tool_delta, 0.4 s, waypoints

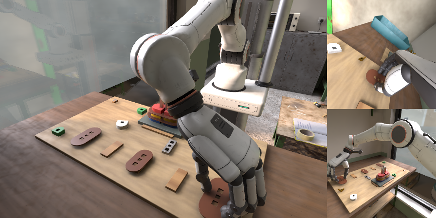R 124 337 277, 2 100 -1, 85 -2 -53, 36, tips 21 37 177, 30 92 178, 5 96 178, -18 88 172, -39 93 155. Base. Camera 380, 1 47 88, 100 -1 0

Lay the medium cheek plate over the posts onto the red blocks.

R509491462500500507484t501514497i499491498m500496499r500499500l500499500 B500500500
